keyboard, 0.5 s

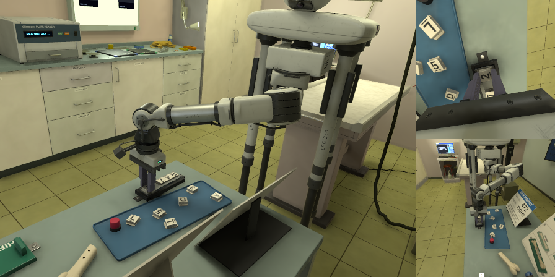R -147 517 768, -1 100 0, -76 0 65, 25. Camera 552, 3 41 91, 100 -8 0

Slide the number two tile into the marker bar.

> d7 w9 x6
